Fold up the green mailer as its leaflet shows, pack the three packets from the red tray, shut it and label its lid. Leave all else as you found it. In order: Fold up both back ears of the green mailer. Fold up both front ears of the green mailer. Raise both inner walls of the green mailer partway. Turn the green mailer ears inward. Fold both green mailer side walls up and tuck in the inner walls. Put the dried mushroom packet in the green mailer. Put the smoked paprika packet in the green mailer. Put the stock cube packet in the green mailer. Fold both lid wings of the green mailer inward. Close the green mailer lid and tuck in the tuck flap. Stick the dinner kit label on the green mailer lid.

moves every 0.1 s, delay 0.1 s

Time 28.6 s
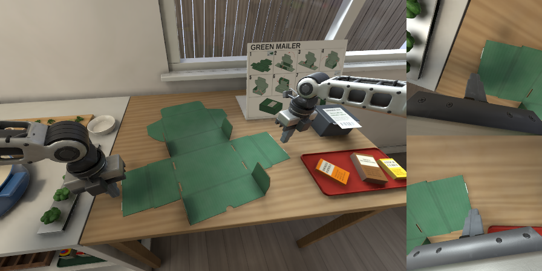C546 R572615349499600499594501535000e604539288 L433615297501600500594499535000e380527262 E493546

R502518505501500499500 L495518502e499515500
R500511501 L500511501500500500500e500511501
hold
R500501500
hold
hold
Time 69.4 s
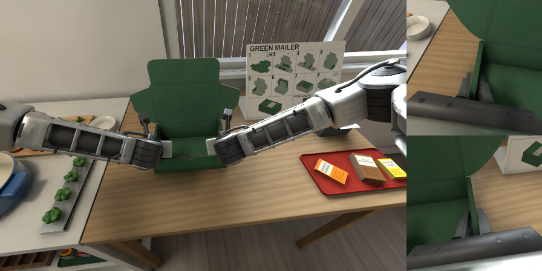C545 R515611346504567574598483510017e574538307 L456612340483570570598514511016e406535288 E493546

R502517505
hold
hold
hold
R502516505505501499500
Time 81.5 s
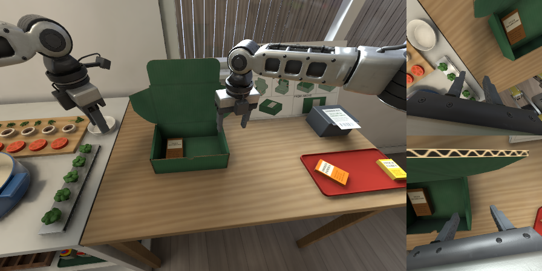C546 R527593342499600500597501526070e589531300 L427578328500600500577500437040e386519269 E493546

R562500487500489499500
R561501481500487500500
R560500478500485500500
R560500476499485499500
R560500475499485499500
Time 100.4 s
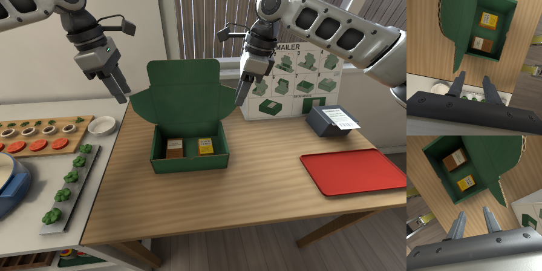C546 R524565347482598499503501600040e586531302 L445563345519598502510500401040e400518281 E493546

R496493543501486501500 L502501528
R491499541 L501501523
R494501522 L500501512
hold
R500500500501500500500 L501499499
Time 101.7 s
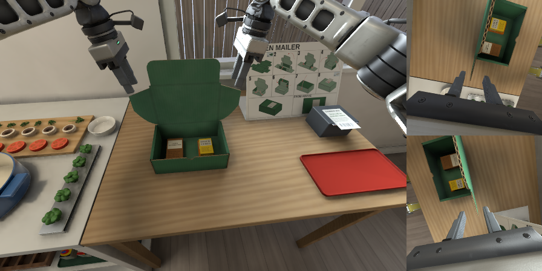C546 R522564362481598498490500600040e573529306 L446564354519598502510500401040e409519287 E493546

hold
hold
R497513502498500500500 L502513502498500500500
R495525503497500500494 L505526504497500499494e509510507
R495525503 L505525504
R497516500499500500488 L503516501500500500492
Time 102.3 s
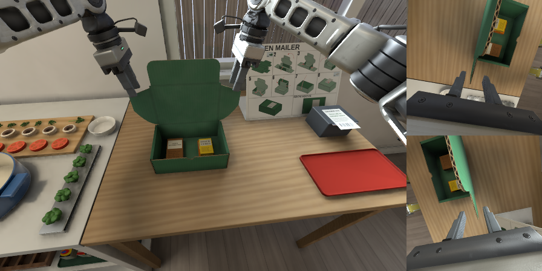C546 R521570363481598495490503599034e571532307 L447571355519598499510497401034e411522288 E493546

R498507499 L501507499
R500503500500500500474 L500502500500500500474
hold
hold
hold
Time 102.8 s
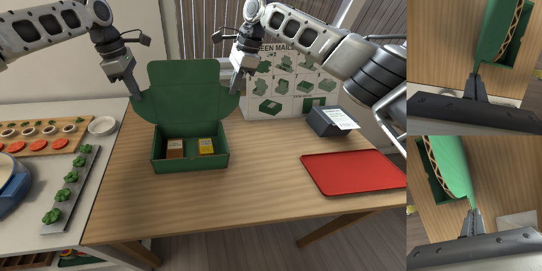C546 R520573363481598495490504599002e571533307 L448573355519598499510497401002e411523289 E493546

R500500500501502499500 L500500500500499500500
R500500497501510499500e508499498 L501501497500490500500
R500501493500521499500 L502501493500479501500
R499501489500532499500 L504501490500469501500
R497501487500539499500e517500494 L506501488500461501500e483490488
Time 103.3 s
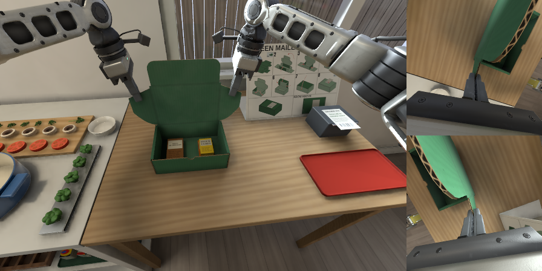C546 R520573361481598500513503599002e574533306 L448574353518598503532497405002e408522287 E493546

R494501487500543499500 L508501488500457501500
R492501488499544499500 L510501489500456501500
R490501490499544499500 L512501492499456501500
R488501491499544499500 L513501494499456501500e508488502
R487501493500544499500 L514501496500456501500e514486505
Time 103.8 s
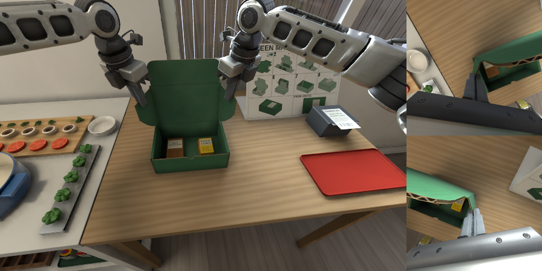C546 R516573354490598514585501552002e579533305 L454573347507599516594499465002e404516283 E493546

R486501494500542499500 L514501497500458501500
R489502494502533500500 L512502497503466500500
R492504493506523501500 L508504494507476500500
R497508486515512502500e515503495 L504509488515488501500e497497498
R501513480522504503500e527506490 L502513481523496502500e481492486
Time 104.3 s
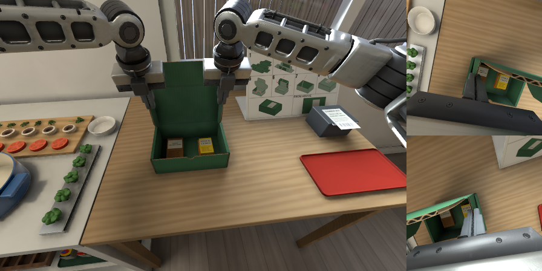C546 R511574350500597526600500502002e575533306 L459574344495597525598500518002e408512284 E493546

R502518476527500503500 L501518476527500503500
R503521476529500503500 L501521476529500503500e493500495
R503524479529500503500 L501524479529500503500e500510504
R502524482528500503500 L501525482528500502500e507524512
R501522487525501503500 L502522486525499501500e514530517
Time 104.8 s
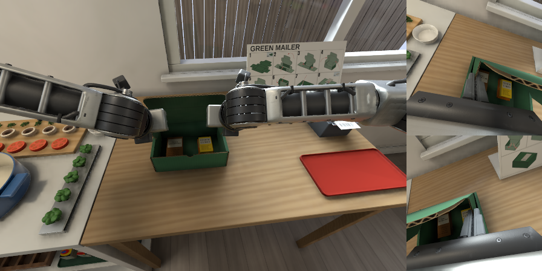C546 R512586337494565576600505504002e587544300 L460586331491565575599496516002e403514282 E493546

R501518491520501502500 L502518490521499501500e512536515
R501512494513500501500 L502512495513500501500e506532508
R500506497506500501500 L501506498506500500520e499519502
L500500499e499509499
R499500500501500500500 L500498497501500500500
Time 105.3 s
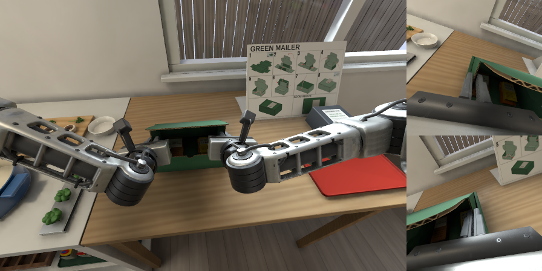C546 R513591334493548588600507504002e586551299 L461591328490547588599493515022e406527286 E493546

L501492487
L502485475
L489484475496500500500e486487490
L472486485492500500500e467477475
L465485503485500500500e457467461
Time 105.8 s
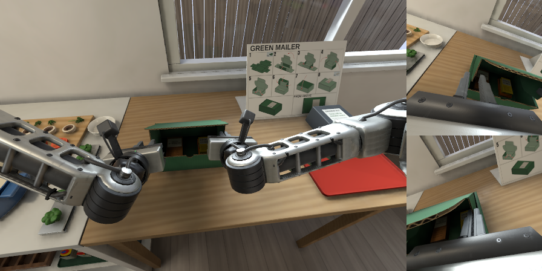C546 R512591334493547588600507504002e586551299 L456585319490552585599494515022e398522281 E493546

L469481520477501499500e457470454
L483479531473502497500e476482469
L498481534472502497500e497495495
L508484533471502498500e514498515
L520494528471503498500
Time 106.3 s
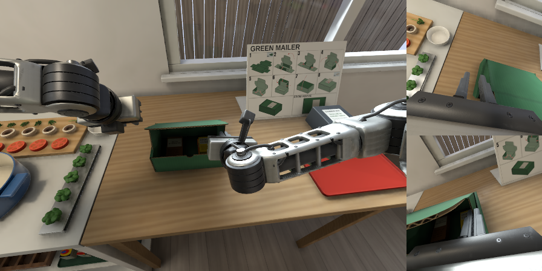C546 R512591334493547588600507504002e586551299 L449575334494586551599498515022e390513271 E493546

L531503525472503497500
L535508522474502498540
L536512518477501498540
L537515516480501498540
L535516513483501499538
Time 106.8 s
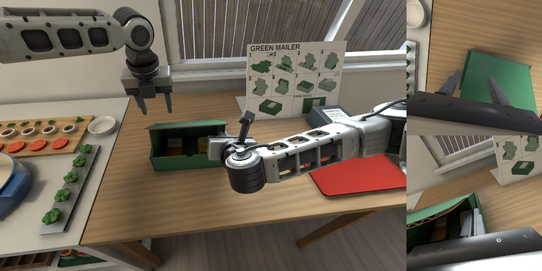C546 R512591334493547588600506504002e586551299 L466578344499600510599499511062e411516287 E493546

L530518508486501499500
L521520504491500499500
L509521502
L501517501500500500500
L499511501e500503500
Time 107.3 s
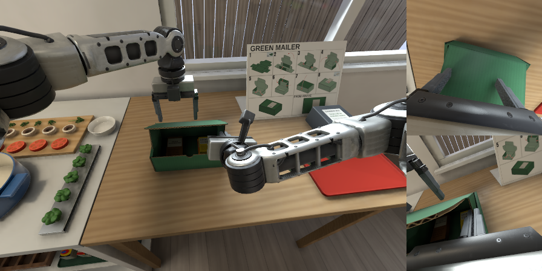C546 R512591334493547588600506504002e586551299 L477589347501600491599500510100e433528295 E493546

L499506501e500500500
L500504500
R500499500500500500520
hold
R503495493497499504535
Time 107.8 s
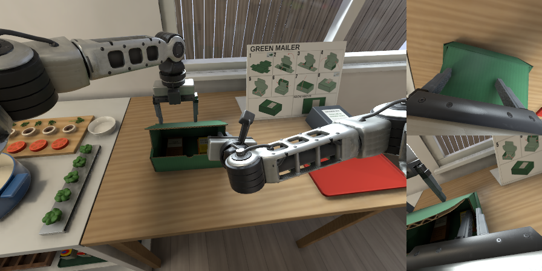C546 R512591334493547588600506504022e586551299 L477591348500600491600501510100e434528295 E493546

R509487481491498510500
R514484479485496517500
R516489488479494522500
R517493496476493525500
R516492499476493526500
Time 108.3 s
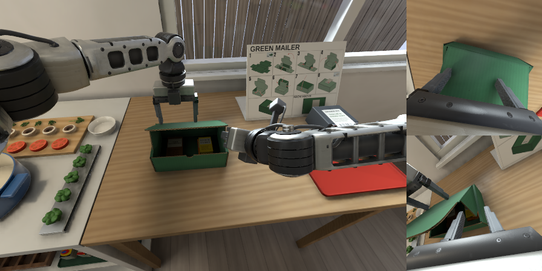C546 R520586326468566568592540505045e609543282 L477591348500600491600501510100e434528295 E493546

R513491499477494525500
R507491500480494523500
R503493499482495521500
R500493498482495520500
R497493498482495519500
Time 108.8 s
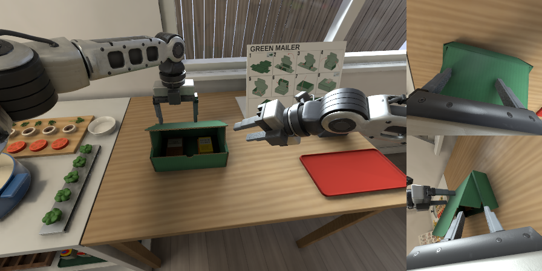C546 R524581326434565537567574491045e620536266 L477591348500600491600501510100e434528295 E493546

R494493498482495519500e500508499
R492492497480494521500e498516502
R492490496478493524500e496520504
R492487497477493526500e494521506
R492485498476493527500
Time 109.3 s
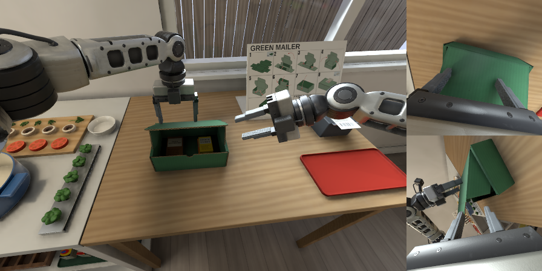C546 R520576325409540508535587465045e618544267 L477590348500600491600501510100e434527295 E493546

R492485498475493528500e488529509
R493485499475493528500e485539506
R496488499481495521500e486535503
R499494500491498510500
hold
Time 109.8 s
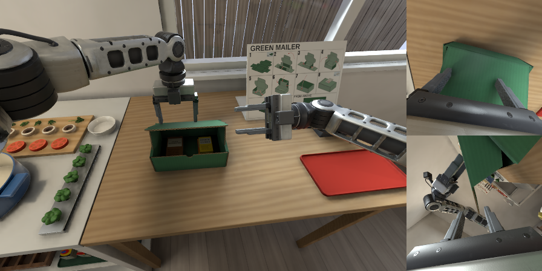C546 R518569324400500491506577436045e612559270 L477590348500600491600501510100e434527295 E493546

hold
L500502500
hold
hold
R499501500
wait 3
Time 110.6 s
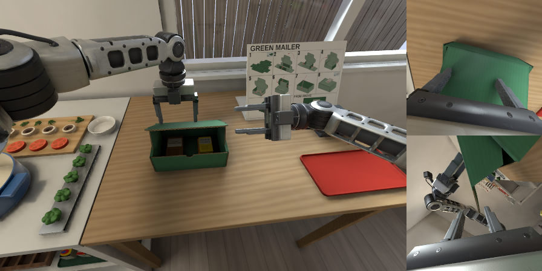C546 R518569324400500491506577436045e612559270 L477591348500600491600501510100e434528295 E493546

R488504499502500500500e494511501
R476506498504501501491e488520503
R477505498e488518503
R485501499501500500492e492511502
R492500499
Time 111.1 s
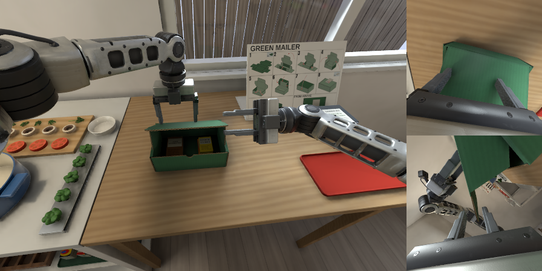C546 R510571324400500491505579439029e609565271 L477591348500600491600501510100e434528295 E493546

R497500500500500500472
hold
hold
hold
R500500500502500500500
R500503499510500501500e498508495
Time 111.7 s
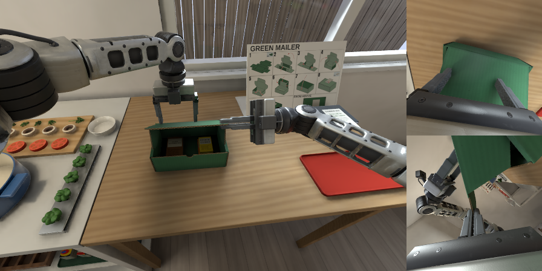C546 R508571323400500491505579439002e607567272 L477591348500600491600501510100e434528295 E493546

R500507497521500501500e494519490
R501512495533501502500e491524487
R500517495542501504500e490523487
R500519498548501504500e488521490
R500520502551501504500e486520492
